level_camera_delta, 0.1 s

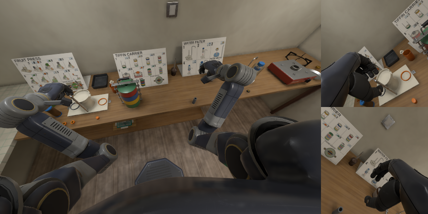R 243 411 463, 4 94 34, -22 -32 92, 44, tips 15 17 124, 24 76 126, 7 77 126, -10 40 66, -21 39 60. L -440 413 316, -17 94 30, 18 33 -93, 27, tips 15 -25 124, 21 -68 125, 4 -68 126, -12 -68 122, -27 -71 109. Base. Camera 745, 0 84 54, 100 0 0

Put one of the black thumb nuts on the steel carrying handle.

R499500500500500500499t500500500i500500500m500500500r500500500l500500500 L499500500500500500499t500500500i500499501m500500500 B500496500
